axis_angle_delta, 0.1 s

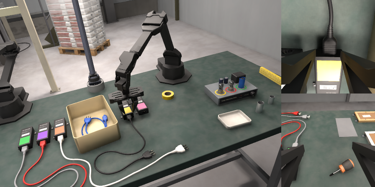R 278 -471 1049, 86 2 -51, 6 -100 6, 66. L 370 131 902, -6 -2 -100, 4 -100 1, 34. Camera 1143 59 1477, -83 15 -53, 24 96 -11

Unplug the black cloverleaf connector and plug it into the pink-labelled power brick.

right position: 0.0 0.0 0.0; rotation: 0.55 -0.79 -0.26 0.1
left position: 0.0 -0.2 -0.1; rotation: -0.27 0.96 0.04 1.4
